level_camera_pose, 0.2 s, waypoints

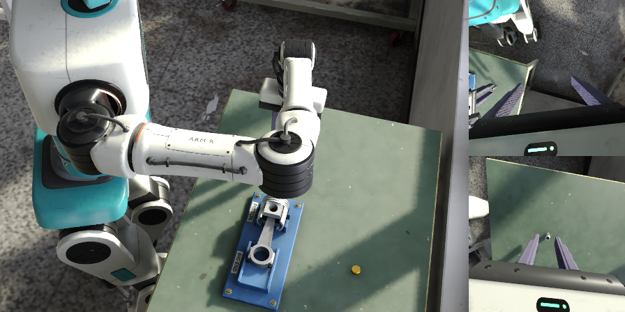R 118 1030 817, 1 100 0, 96 0 -27, 42. L -8 808 1135, 0 100 0, -17 0 99, 128. Base. Camera 1082, 0 80 60, 100 0 0
R529757454501600500596500473042 L498702534500600500483500599128 B500500500

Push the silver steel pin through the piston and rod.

R530760454500600500596500473042 B501500500
